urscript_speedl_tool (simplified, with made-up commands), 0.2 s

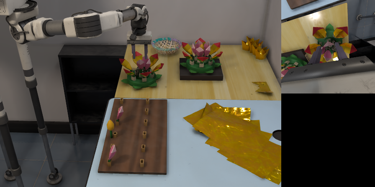R -25 786 1575, 1 100 1, -100 1 9, 45. Base. Camera 942, -1 54 84, 100 3 0

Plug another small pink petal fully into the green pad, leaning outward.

speedl(in_tool([0.000, 0.000, 0.000, 0.00, 0.00, 0.00]), a=5)
rq_move(243)
set_base([0.000, 0.000, 0.00])
